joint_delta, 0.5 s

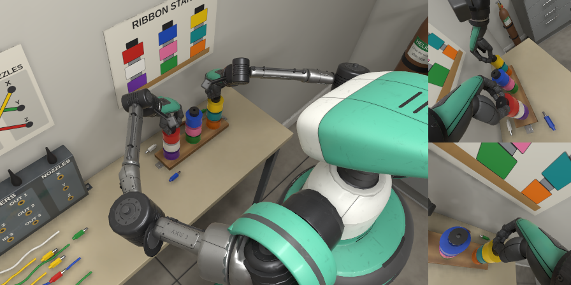R joints 59 46 -63 104 35 -82 67, 546 -188 163, 1 0 -100, 96 -27 1, 0, tips 27 51 116, 23 58 123, 6 65 125, -10 43 56, -22 42 51. L joints 71 24 -71 71 94 -65 -44, 541 6 164, 0 0 -100, -14 99 0, 21, tips 23 -30 123, 24 -66 125, 5 -66 125, -10 -43 56, -22 -41 51. Torso joints 363. Base. Camera -37 484 1081, 39 -47 -80, -71 -70 7

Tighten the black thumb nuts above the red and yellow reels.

R501455504485457378629500t491504500i499490498m499483495r499500500l500500500 L514446518398553400309479t486473488i498517494m501516494r500500500l501501501 B500500499
